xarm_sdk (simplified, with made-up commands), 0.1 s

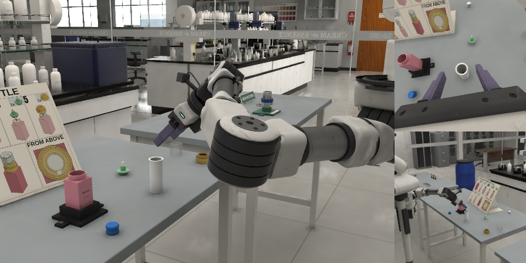R 725 -125 154, 69 -17 -70, -25 -97 -1, 66. Base. Camera 423 838 428, 22 -94 -25, -97 -23 0
arm.set_servo_cartesian([724.7, -124.7, 154.4, -179.5, -45.4, -14.8])
arm.set_gripper_position(513)
base.move(0.0, 0.0, 0.0)

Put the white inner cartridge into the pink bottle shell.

arm.set_servo_cartesian([734.1, -127.0, 143.4, -179.5, -45.4, -14.7])
